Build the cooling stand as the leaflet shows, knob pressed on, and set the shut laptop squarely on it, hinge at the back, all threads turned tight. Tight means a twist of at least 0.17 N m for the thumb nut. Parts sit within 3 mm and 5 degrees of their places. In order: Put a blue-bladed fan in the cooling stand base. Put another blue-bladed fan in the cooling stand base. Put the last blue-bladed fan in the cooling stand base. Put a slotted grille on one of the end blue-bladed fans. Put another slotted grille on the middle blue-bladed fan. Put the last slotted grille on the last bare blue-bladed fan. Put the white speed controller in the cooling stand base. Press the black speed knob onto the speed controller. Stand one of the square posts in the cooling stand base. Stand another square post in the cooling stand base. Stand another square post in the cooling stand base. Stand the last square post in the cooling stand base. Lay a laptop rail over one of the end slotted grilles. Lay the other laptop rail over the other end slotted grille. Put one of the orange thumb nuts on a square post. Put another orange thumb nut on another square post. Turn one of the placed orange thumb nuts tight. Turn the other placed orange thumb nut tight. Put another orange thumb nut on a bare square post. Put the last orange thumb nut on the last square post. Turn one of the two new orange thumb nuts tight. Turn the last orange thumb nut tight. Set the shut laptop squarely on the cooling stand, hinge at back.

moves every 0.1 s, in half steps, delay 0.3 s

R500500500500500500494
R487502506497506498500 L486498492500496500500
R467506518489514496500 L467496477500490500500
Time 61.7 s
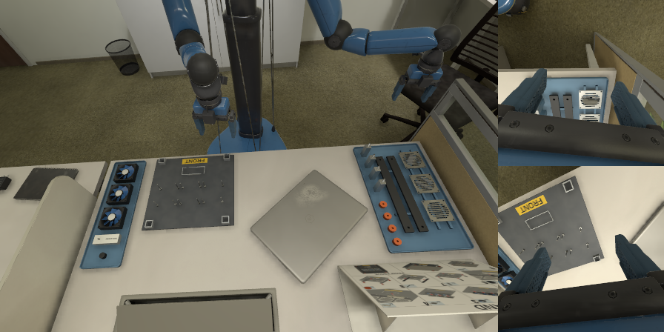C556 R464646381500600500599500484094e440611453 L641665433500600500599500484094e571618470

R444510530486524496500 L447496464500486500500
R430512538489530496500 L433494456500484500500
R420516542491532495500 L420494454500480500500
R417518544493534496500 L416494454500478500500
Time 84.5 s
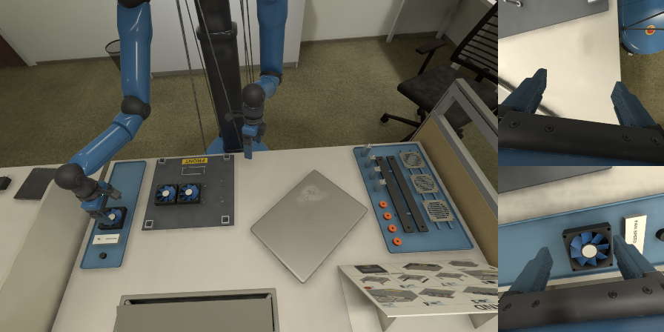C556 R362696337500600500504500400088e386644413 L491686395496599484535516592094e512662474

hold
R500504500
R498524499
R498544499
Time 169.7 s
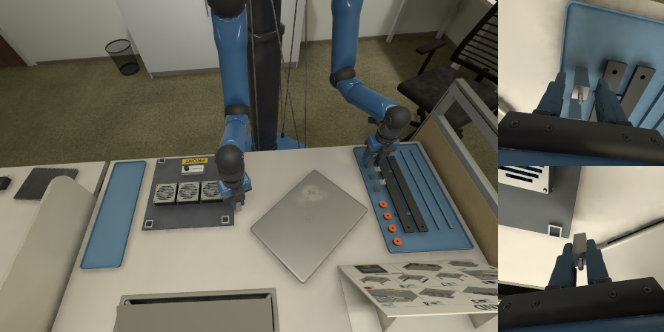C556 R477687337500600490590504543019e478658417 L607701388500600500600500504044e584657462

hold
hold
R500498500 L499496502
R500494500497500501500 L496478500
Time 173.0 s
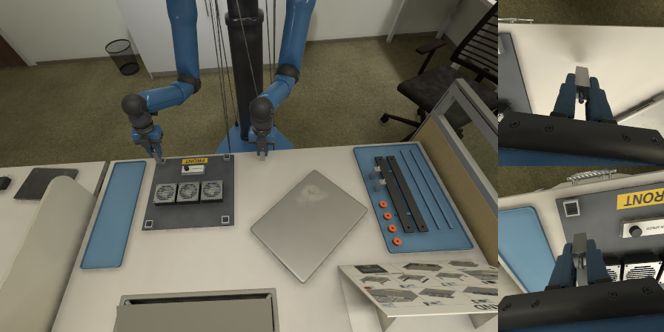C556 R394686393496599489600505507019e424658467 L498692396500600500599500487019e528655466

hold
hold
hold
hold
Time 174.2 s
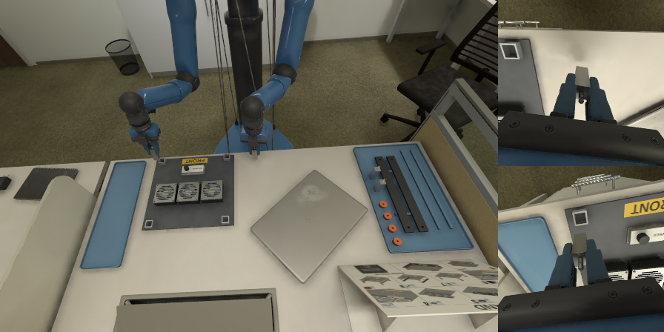C556 R392687396496600491600505504019e423658469 L491692397500600500599500488019e524654466

R502516501506500497500 L418488510499488502500
R500508500 L432490509502490501500
R499502502 L462504506502494501500
L490518501
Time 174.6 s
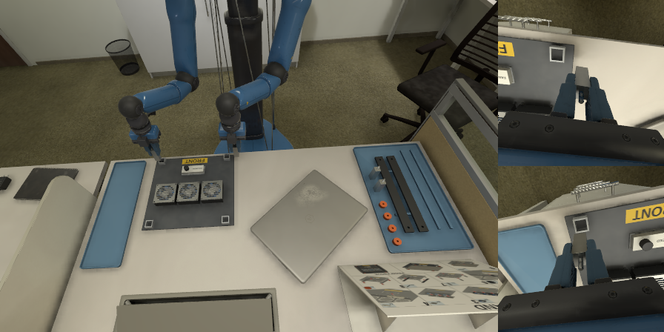C556 R392690397498600496600502504019e422658469 L471689399500600500600500499019e515650463

L502518501
L502508501
L500502500
R500500500
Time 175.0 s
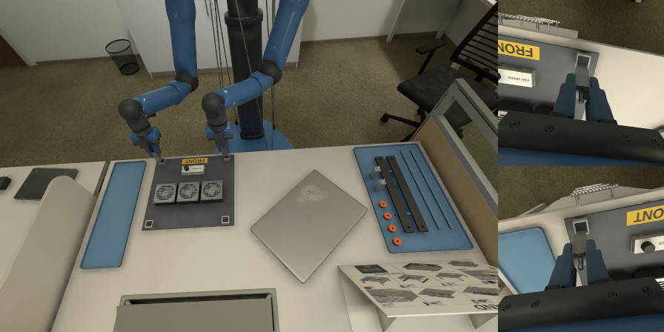C556 R392692397499600497600501503019e422658469 L462690400500600501600500503019e510648461

hold
hold
R501506510503498499500 L501508510498500499500
R502516520506498497500 L502516520497498498500
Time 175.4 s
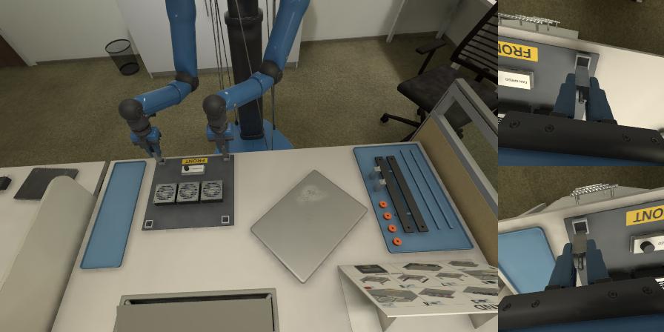C556 R392692397499600497600501503019e422658469 L462692400500600501600500503019e510648461

R500516516505500499500 L503516515
R499512506 L501512505
R500512500 L500512500
R503514499 L500514500
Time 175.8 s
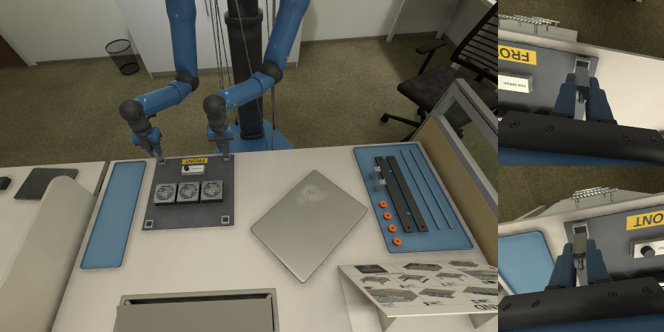C556 R392694399500600499600500504019e422658470 L462694402501600500600499504019e511649463

R502514501 L500516500
R500516500 L500516500
R500514500 L500512500
R500510500 L500510500
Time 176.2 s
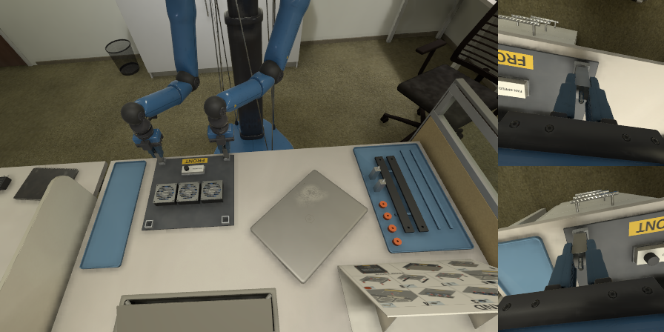C556 R392697400500600500600500504019e423659471 L462697402501600499600499504019e511650464

hold
hold
hold
hold
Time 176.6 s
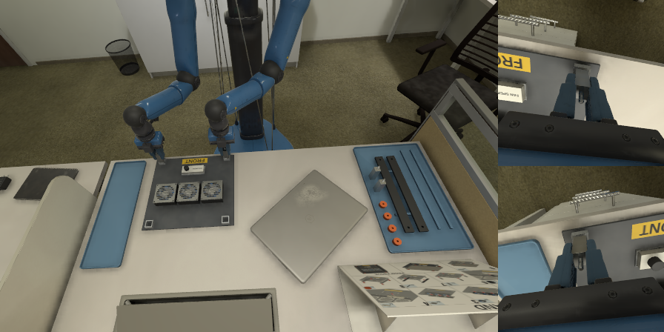C556 R392700400500600500600500504019e423659471 L462700402501600499600499504019e511650464

R500502500500500500525 L502504501500500500515
hold
hold
hold
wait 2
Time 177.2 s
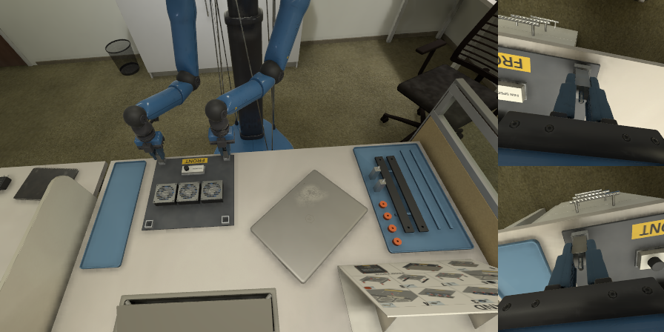C556 R392700400500600500600500504020e423659471 L462700402500600499600500504019e512650464

R499484502 L500484500
R500460500497500501500 L500460500
R504440498491500504500 L506438501
R510426494479500509500 L518428501497502501500
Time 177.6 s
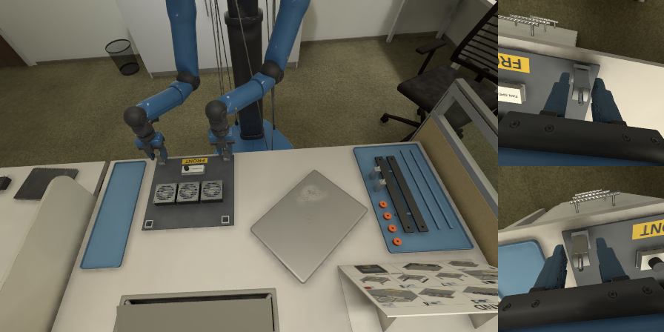C556 R392700400500600500600500504044e423659471 L462700402501600499600499504034e512650465

R534438494477502508500 L543442502495502504500
R570470494487502502500 L576476505493504505500
R595492495495502497500 L596502505493504505500
R602498495498504496500 L604510505494504503500
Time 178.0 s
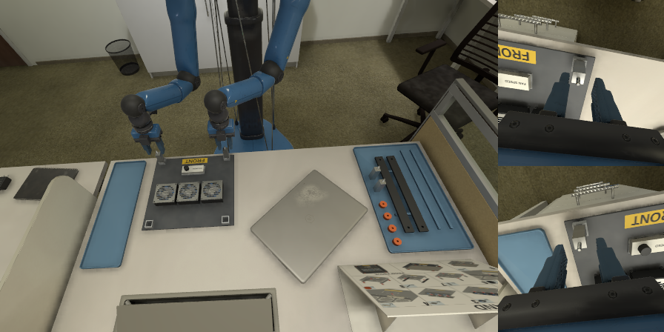C556 R393688399496600491600504504044e424659473 L464688402500600498600500504034e512650464

R600500495498504496500 L601512505496506500500
R599500497497502494500 L598514506
R599500497498502492500 L600512507499504497500
R600500495500504493500 L600512507498506496500
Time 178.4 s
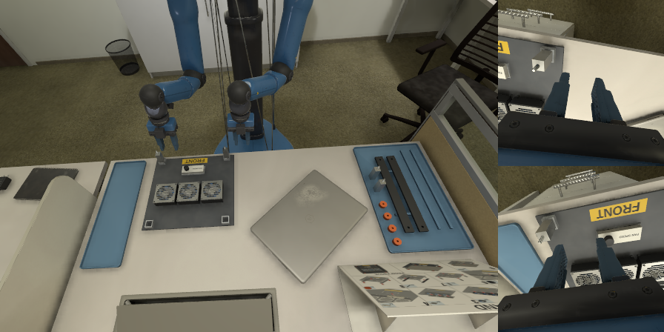C556 R411684398496599485600504501044e429661477 L483686403496600493600504501034e523656472

R600500495501504494500 L600512507
R600500495501502494500 L602512508500504496500
R600500495501502494500 L602512508503504495500
R600500495501504494500 L600512507503504495500
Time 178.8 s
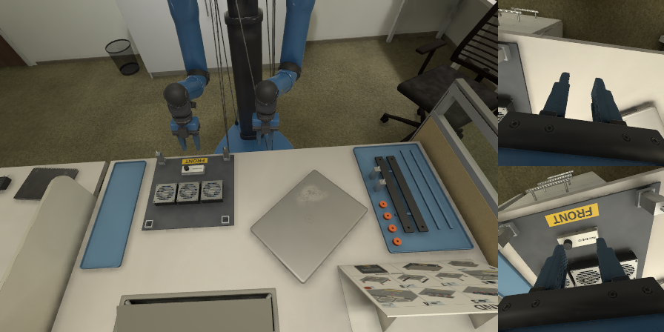C556 R433684397499599483600500499044e433661479 L505689405497600491600503496034e533660480

R599500497504504493500 L600510507502506497500
R599500497506502494500 L600512507504506498500
R600500495505502496500 L600512507505504496500
R599502497505504499500 L602512508505504496500
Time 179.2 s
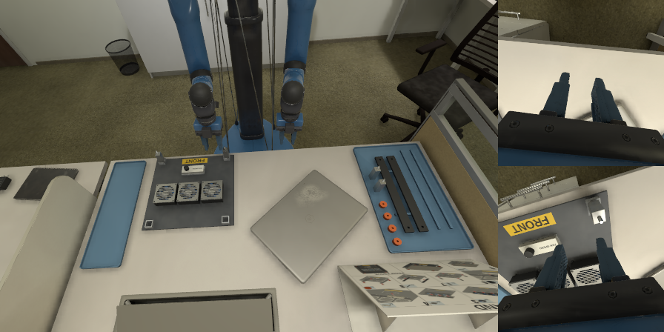C556 R456684396503599484600497496044e437660476 L528691407499600492600501493034e538661485

R599502497507504500500 L602512508505504499500
R598502499509502501500 L600510507505504499500
R598502499511502502500 L591510506505504499500
R598504499511504502500 L580510505505504499500
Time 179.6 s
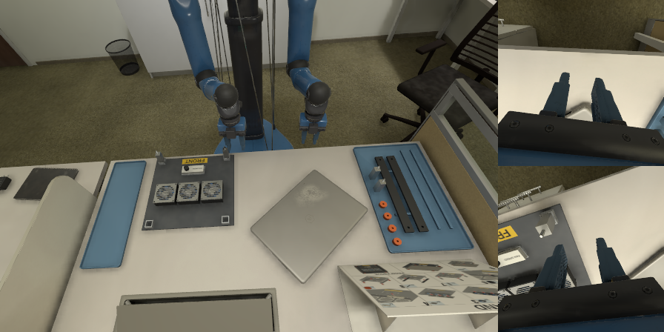C556 R478684396504599488600495493044e444658469 L550694409500600495599500489034e542661486

R596504498510504503500 L556506503
R596502498507504504500 L525500501
R596500498505504503500
R594502497
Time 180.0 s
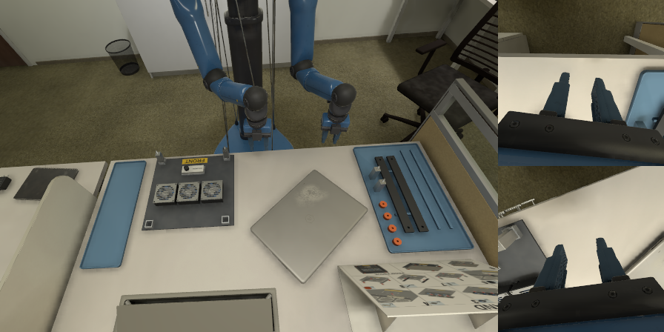C556 R500685396502600496599497490044e455653460 L571696410499600500599501486034e546661483

R589502498501502498500
R578502497499504497500
R553500496
R523500500
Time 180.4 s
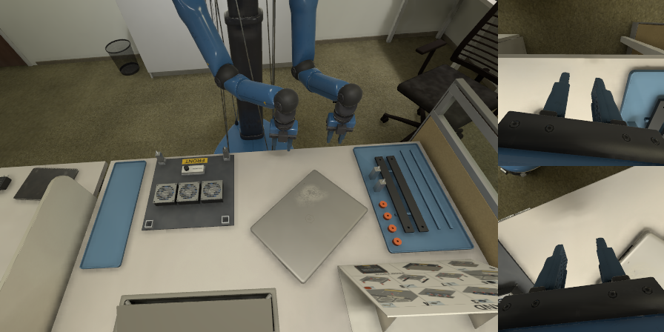C556 R521686395499600501599501488044e469644453 L574696411500600500599500486034e547660482

R503500499
hold
hold
hold
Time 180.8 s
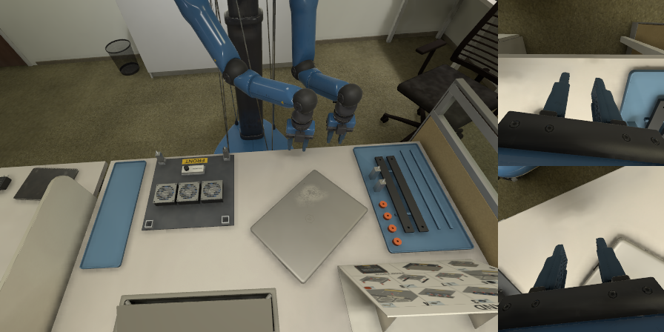C556 R533686395500600500599500486044e477638450 L574696410500600500599500486034e547660482

hold
B503504502
B509511505
B515518509
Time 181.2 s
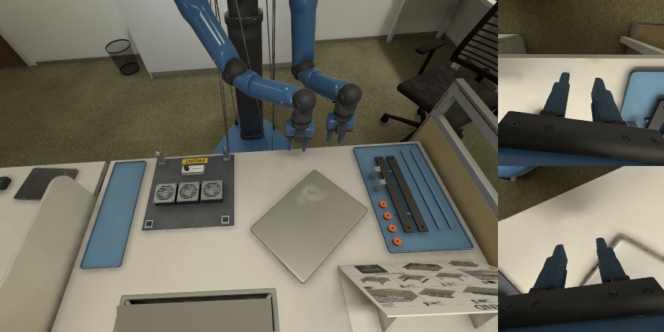C556 R533686395500600500599500486044e476638450 L574696411500600500599500486034e547660482

B520525513
B525531515
B529536517
B532538520
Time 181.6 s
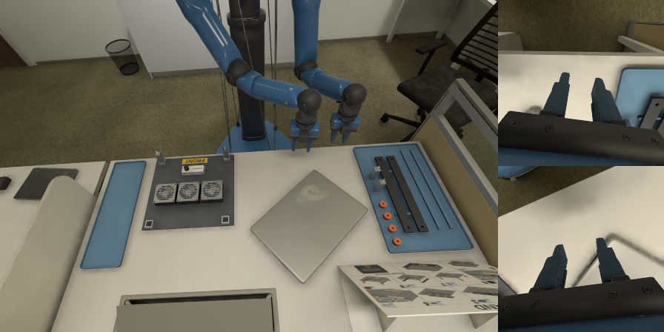C556 R539686393501600500599499487044e482638447 L579696409501600499599499488034e552660480

B533540521
B533541520
B531540520
B530537519
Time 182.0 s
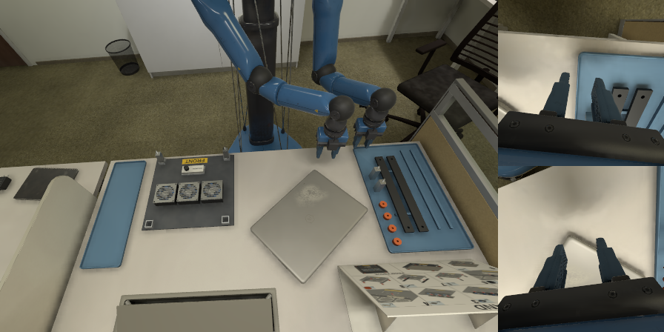C556 R562686384500600500600500493044e502638435 L602696402500600500600500493034e570660472

B527533517
L496498502 B522527514
B517521511
B512514507
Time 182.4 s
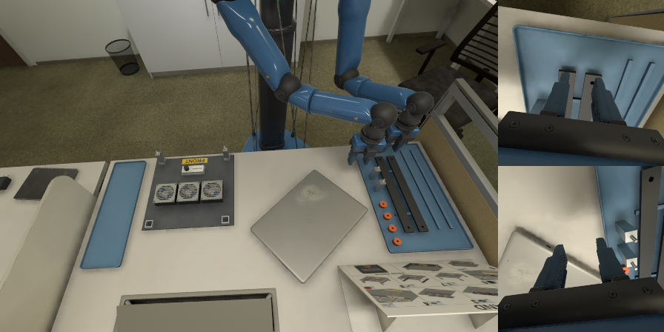C556 R589687376500600500600500499044e526638424 L628697397500600500600500499034e591660465

B506507503
hold
hold
hold
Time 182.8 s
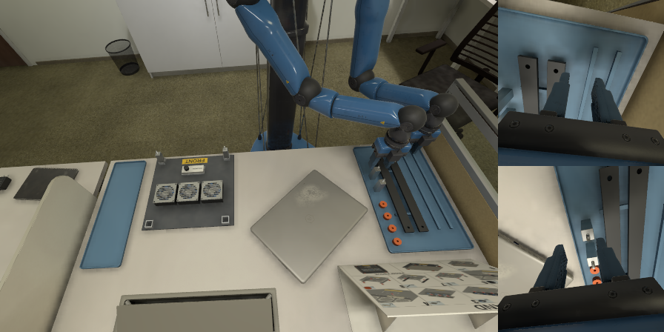C556 R605687372500600500600500502044e539638417 L642697394500600500600500503034e603660461

hold
hold
hold
hold
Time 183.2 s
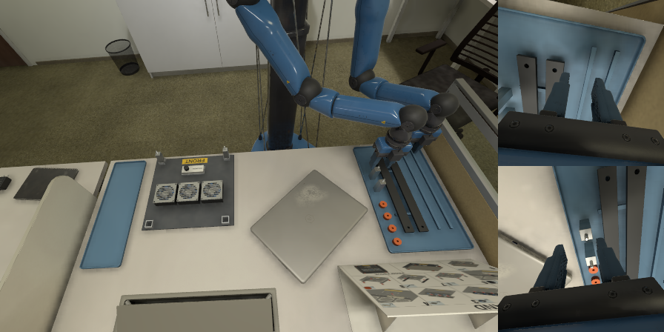C556 R604686372500600500600500502044e540638417 L642696395500600500600500503034e603660461

hold
R507506508500498500500
R513518514500496500500
R510532510
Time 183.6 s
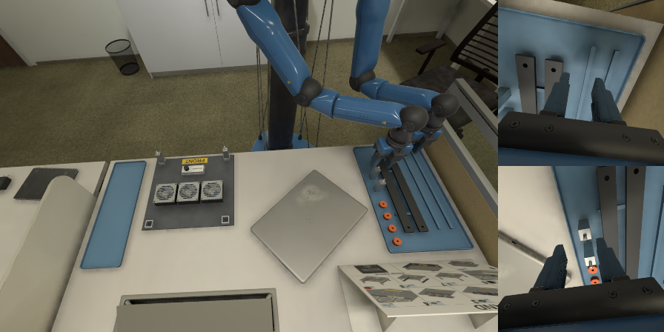C556 R605686372500600500600500503044e540638417 L642697394500600500600500503034e603660461

R504544505
R500546500
R498542499
R500530500
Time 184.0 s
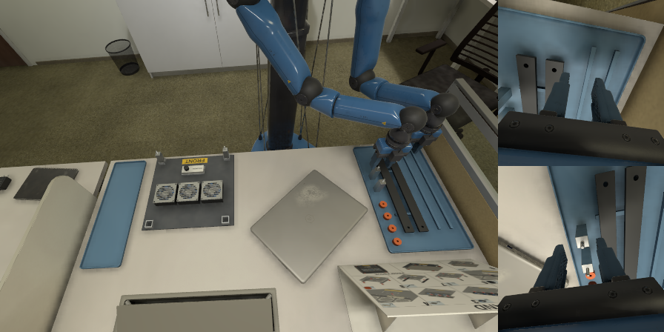C556 R607690374500600500600500504044e540638418 L642696394500600500600500503034e603660461

R500518500
hold
hold
hold
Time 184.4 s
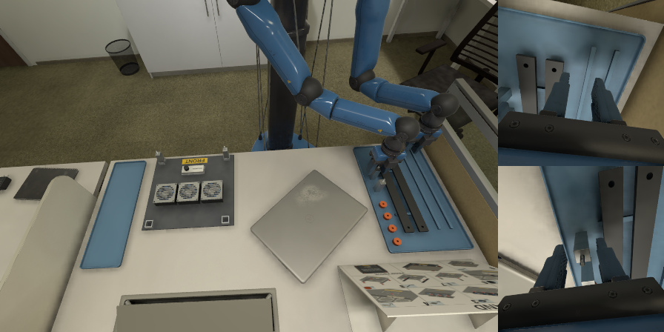C556 R607700374500600500600500504044e540638418 L642696394500600500600500503034e603660461

R499500502500500500460 L500500500500500500510
R499500502500500500460
R500500500498500499460
hold
R500498500500500500465
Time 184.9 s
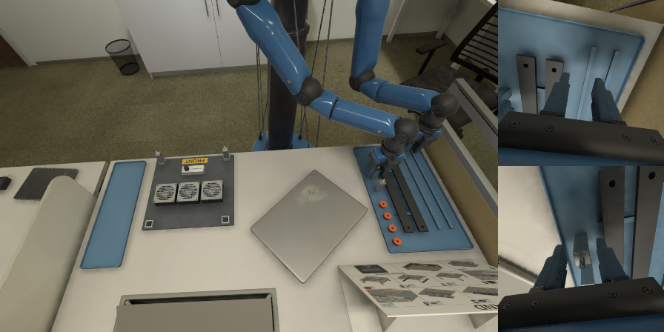C556 R607701374500600500600500504044e540638418 L642697394500600500600500503034e603660461

hold
hold
hold
R500486500 L491494492
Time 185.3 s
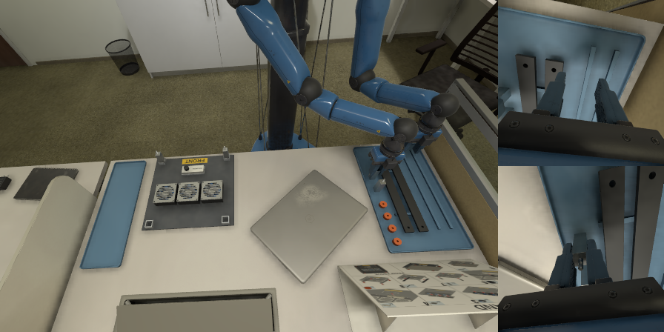C556 R607701374500600500600500504019e540639419 L642697394500600500600500503044e603660461

R497462498 L476488477498500499500
R482446492500498500500 L463484465497500498500
R460440481500496500500 L453480454495500497500
R439450469502494501500 L446476446492498498500
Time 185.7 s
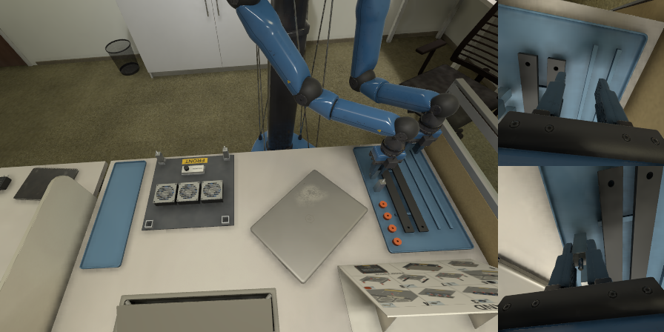C556 R607698374500600500600500504019e540639419 L641696393500600500600500503044e603660460

R424468460502494501500 L442472441491498499500
R415486455499492502500 L440472440493500500500
R413496454499492502500 L438474439496500500500
R413500454500492500500 L437478441497500501500
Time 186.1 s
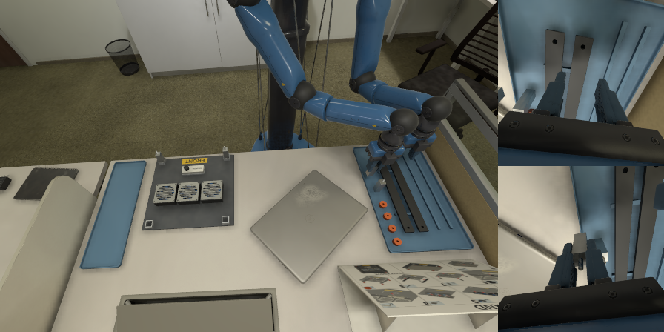C556 R596687369501600500600499508019e535641418 L630691382502600495600498504044e602660456

R412500456502492501500 L439486442501500503500
R412500456499492502500 L443496446505500503500
R411500453499492502500 L452504456508498502500
R413500454500492500500 L466506471506498501500
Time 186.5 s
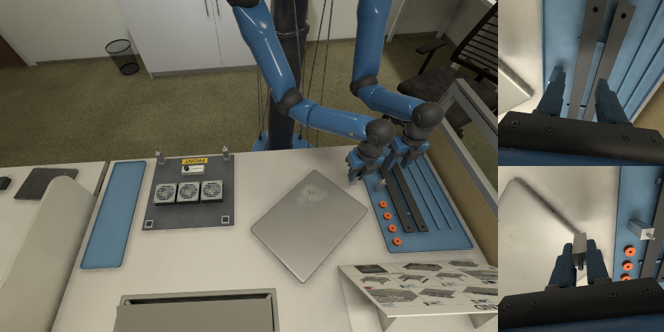C556 R577686358501600500599499514019e525646416 L616686369502600493600498504044e601657447

R413500454500492500500 L485502489503500502500
R413500454499492502500
R414498457499494502500
R412498456499494502500 L500500500
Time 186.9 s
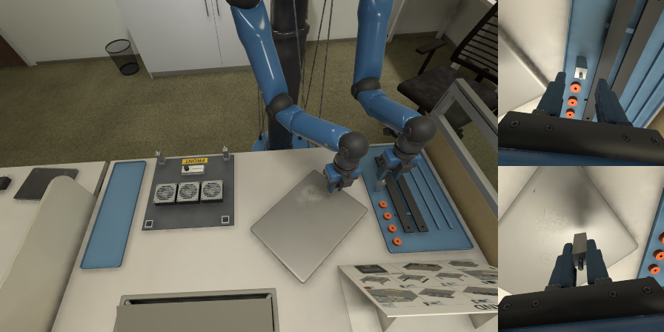C556 R557686348501600500598499520019e516649413 L607687360501600498600499505044e598653437

R413500454500492500500
R413500454500492500500
R413500454499492502500
R413500454499492502500
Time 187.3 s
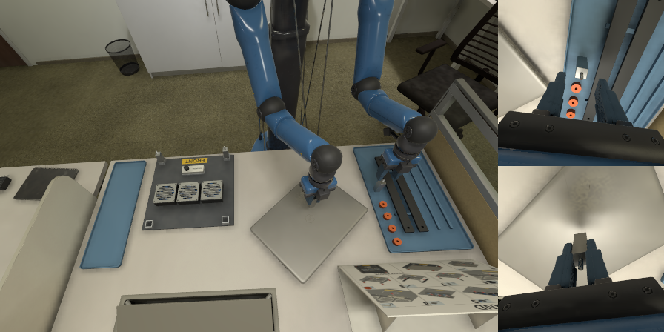C556 R538686338500600500597500526019e509649409 L607687360501600498600500505044e599653437

R412498456500492500500
R412498456500492500500
R413500454499492502500
R413500454499492502500
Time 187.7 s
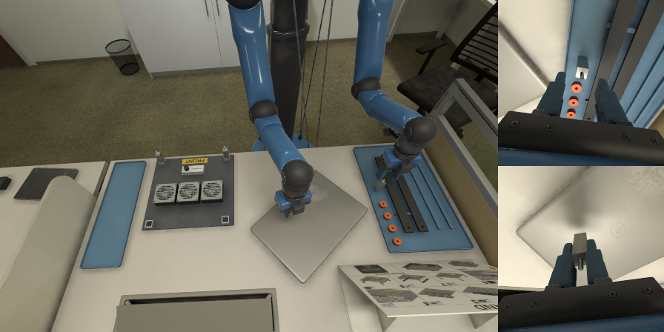C556 R518686327500600500595500532019e502647404 L607687360500600498600500504044e599653437

R415498455500492500500
R422498459500494500500
R432498465497494501500
R451498476
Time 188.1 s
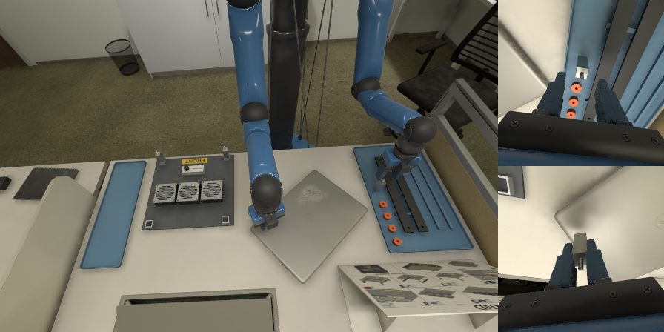C556 R499687317500600501593499538019e494643396 L607687360500600498600500504044e599653437

R478498490
hold
hold
hold
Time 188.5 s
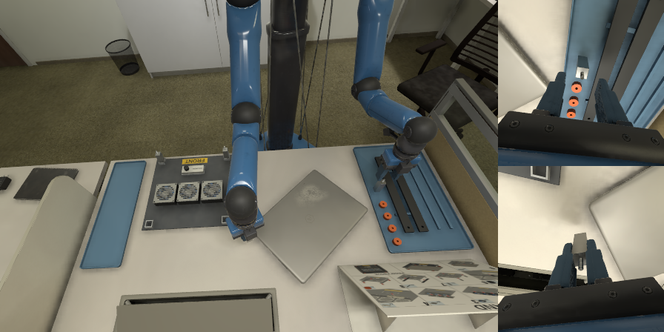C556 R486686310500600500591500541019e488637390 L607687360501600498600500504044e599653437

hold
L502528501502500501500
L503556502
L502556501502500501500
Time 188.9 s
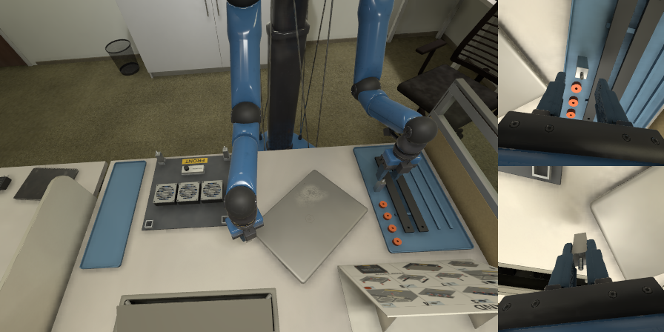C556 R486686310500600500591500541019e488637390 L607687360500600498600500504044e599653437

L500544500
L500530500
L499518502
hold
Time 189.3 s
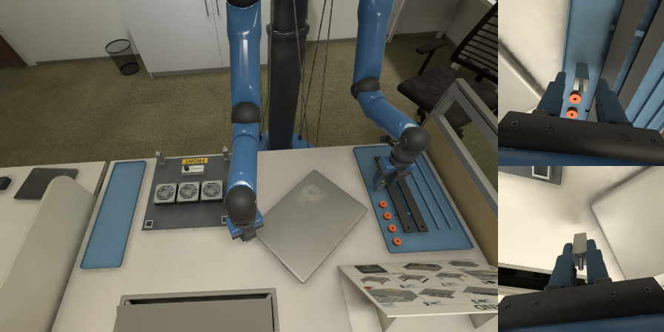C556 R486686310500600500591500541019e488637390 L607697360500600499600500504044e599654438

hold
L502500501
hold
hold
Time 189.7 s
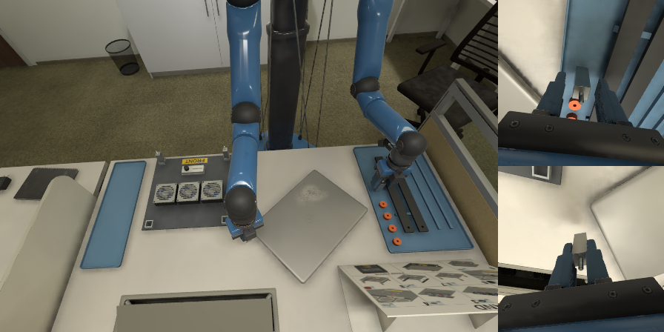C556 R486686310500600500591500541019e488637390 L607701360500600499600500504044e599654439

hold
L500498500500500500460
L500498500500500500460
L500500500500500500460
hold
L500498500500500500460
L499498502500500500472
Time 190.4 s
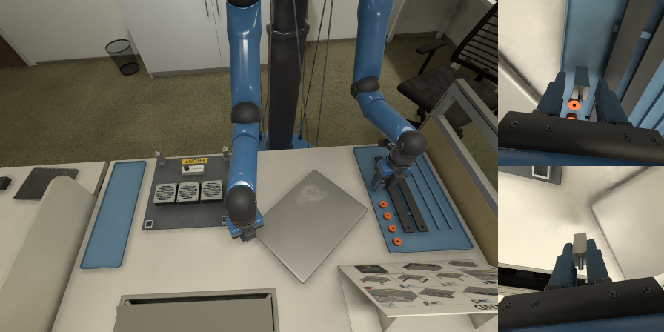C556 R486686310500600500591500541019e488637390 L608701360500600499600500504044e599654439

hold
hold
R500504500 L498486499
R500512500 L493462496
R500514500 L471454490500496500500
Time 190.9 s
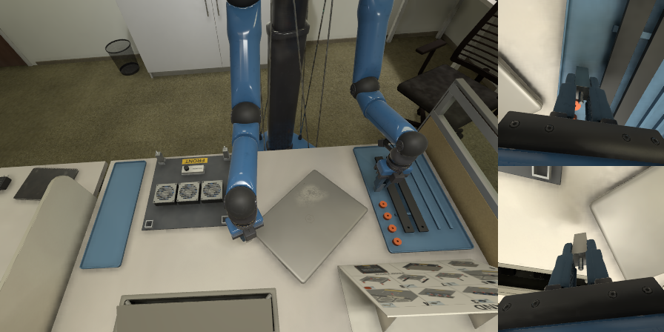C556 R486686310500600500591500541019e488637390 L607701360500600499600500504019e599654439

L440468479500488500500
L418482471501484498500
L408488468500482500500
L411494470500484500500
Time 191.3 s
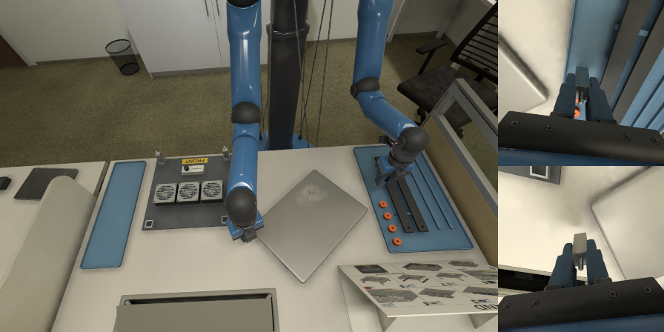C556 R486689310500600500591500541019e488637390 L605695359500600499600500506019e598653437

L423500474500486500500
L447502483499490502500
L478500494
L497498498499498502500
